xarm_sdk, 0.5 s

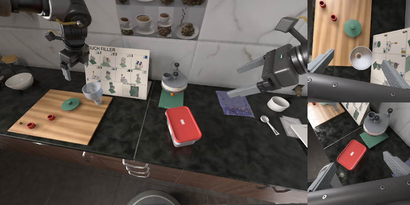R 428 -260 368, 41 49 -77, 83 -55 9, 110. L 635 346 272, 14 38 -91, 94 -33 1, 110. Base. Camera 129 -1 612, 66 -1 -75, -1 -100 0
right.set_servo_cartesian([427.9, -260.5, 368.2, 173.1, -39.3, 61.0])
right.set_gripper_position(850)
left.set_servo_cartesian([635.0, 345.5, 272.1, 179.3, -24.2, 71.0])
left.set_gripper_position(850)
base.move(0.0, 0.0, 0.0)

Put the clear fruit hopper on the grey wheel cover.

right.set_servo_cartesian([427.9, -260.8, 368.0, 173.1, -39.3, 61.0])
left.set_servo_cartesian([636.9, 344.6, 259.5, 179.3, -27.9, 60.2])
